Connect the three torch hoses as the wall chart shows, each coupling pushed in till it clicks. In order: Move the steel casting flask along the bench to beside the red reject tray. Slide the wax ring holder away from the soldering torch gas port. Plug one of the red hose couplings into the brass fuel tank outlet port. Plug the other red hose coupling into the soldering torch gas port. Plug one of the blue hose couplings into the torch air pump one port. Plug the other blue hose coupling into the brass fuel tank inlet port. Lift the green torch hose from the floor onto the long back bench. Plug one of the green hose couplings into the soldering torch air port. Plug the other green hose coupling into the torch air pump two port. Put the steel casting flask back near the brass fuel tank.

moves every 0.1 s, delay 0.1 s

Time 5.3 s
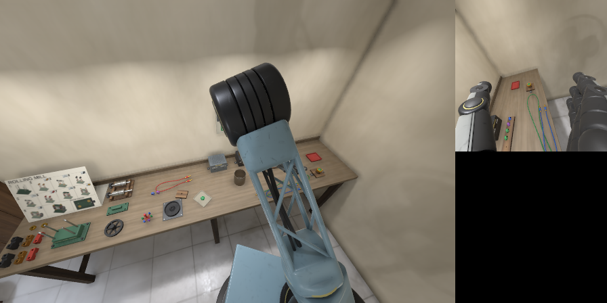C545 R590649393592529524515532406152t500408676i530590678m500590678r470590678e509533313 E515545

hold
Ri500503499r500503499
Ri500513494r500513494
Ri500520490r500520490
Ri500528483r500528483
Ri500521485r500521485
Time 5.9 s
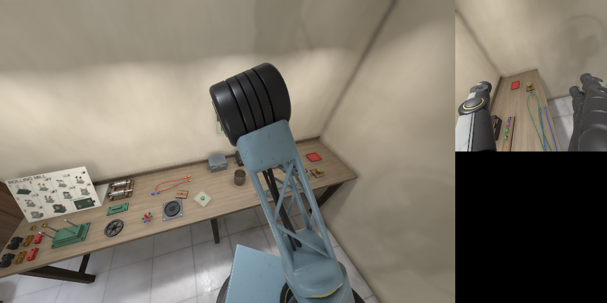C545 R590649393592529524515532406152t500408676i530606671m500590678r470606671e509534313 E515545

Ri500511491r500511491
Ri500505496r500505496
hold
Ri500507494r500507494
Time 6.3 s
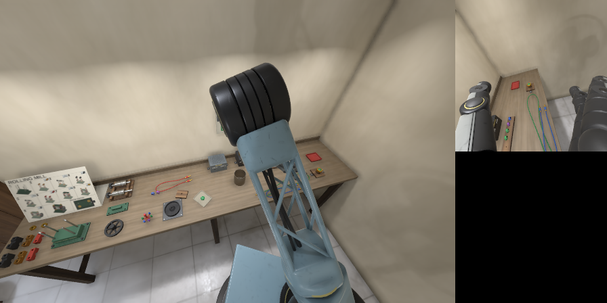C545 R590649393592529524515532406152t500407676i530619662m500590678r470619662e509534313 E515545

R494503498501500501500t500504500m500497500
R485508496502500502500t500507500m500493500
R476512494506500506500t500510500m500490500
R470515492510500511500t500510499m500490499
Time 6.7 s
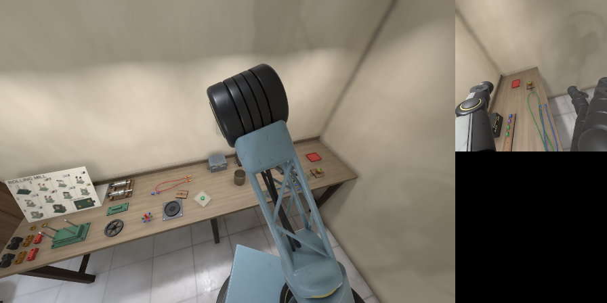C545 R586651392592531525514534407148t500413676i530625657m500584679r470625657e508534313 E515545

R469516491514501515500t500510499m500490499
R471516492516502518500t500508500m500490500
R473515493516503520500t500506500m500490500
R474515492515503520500t500506500m500495500
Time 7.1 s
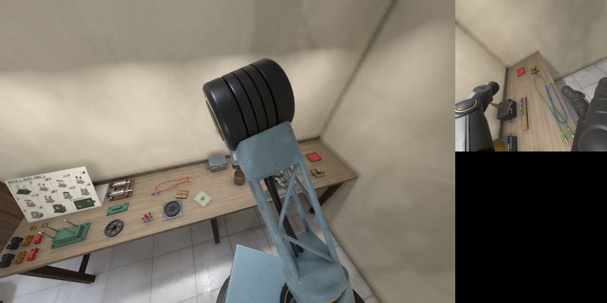C545 R572659389584545532502556417124t500424676i530625657m500571678r470625657e507530307 E515545

R475515492515504521500t500507500m500495500
R474516493514505521500t500502500m500498500
R474516493513505521500t500507501i500498502m500481500r500498502
R475517493512506521500t500498499i500499500m500498500r500499500
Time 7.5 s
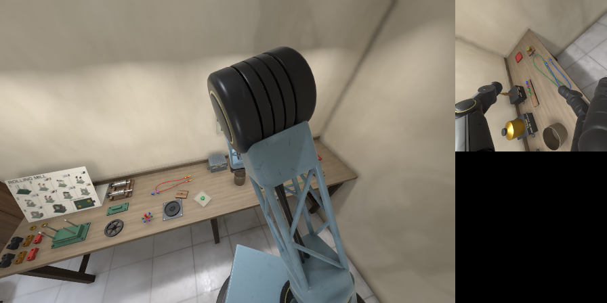C545 R561666386570560538477570432113t500429676i530625657m500565678r470625657e510526301 E515545

R476517492511507522500t500501499
R476518493511507522500t500502500i500501499m500501500r500501499
R476518493510508522500t500503500i500503497m500504500r500503497e500496492
R475518493509508523500i500503497r500503497e498498494
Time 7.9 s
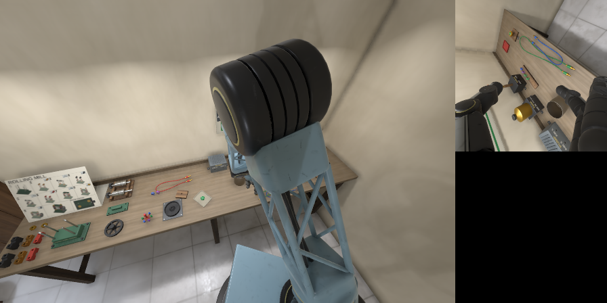C545 R549674383554572544449569449106t500431676i530620661m500561678r470620661e511523297 E515545

R477517494507508522500i500505496r500505496e499498496
R481516494505508519500i500503497
R483514496505507517500r500505496e504500503
R484513496504507516500i500505496r500504496e513498507
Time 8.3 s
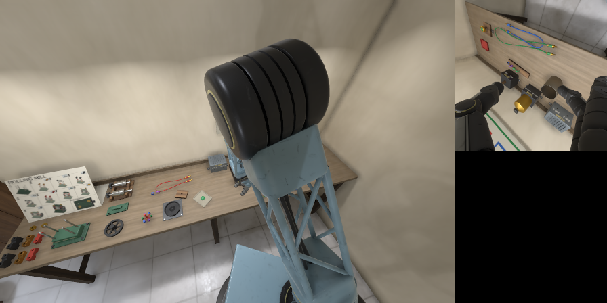C545 R539681381536581546424555464108t500433676i530620661m500564678r470622659e510523296 E515545

R486512496503506515500i500505496r500502498e520497511
R487512496502506514500e525497514
R486512496502506514500i500503497e528498516
R486512497502506514500
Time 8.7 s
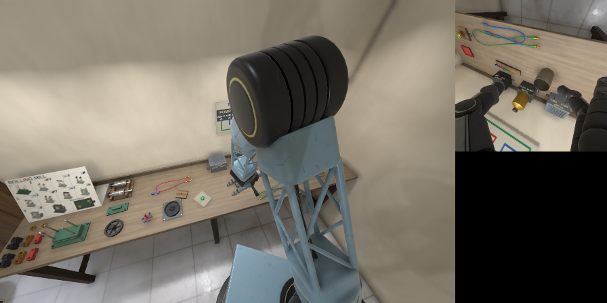C545 R533687379524585547411539475108t500433676i530624658m500564678r470625657e517522300 E515545

R486512497501506514500
R486512496501507514500e525502517
R486512496501506514500e524504517
R485512497500506514500e526505519
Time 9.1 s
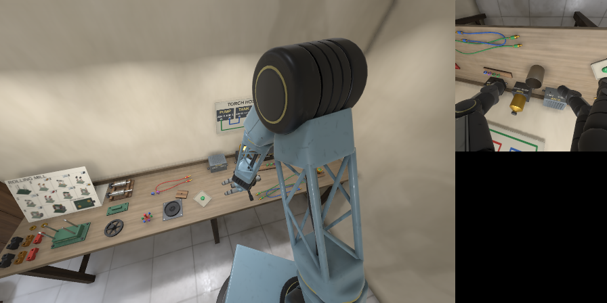C545 R526692377512587548403521485108t500433676i530625657m500564678r470625657e527523307 E515545

R485513497500506513500e526507521
R484514496500505511500e525510523
R482516495499504509500e520512524
R484514496499502506500e511511519
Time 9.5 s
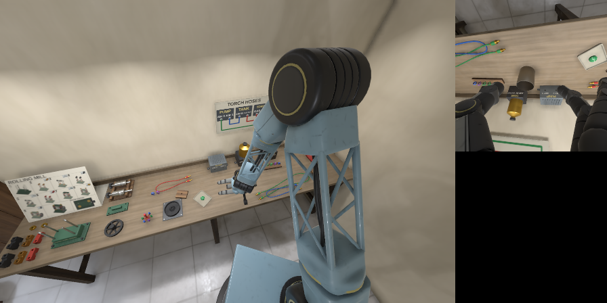C545 R519698376501588547400504494108t500433676i530625657m500564678r470625657e536526316 E515545

R489511497500500503500e503509513
R494505499
R498501499500500501500
R500500500
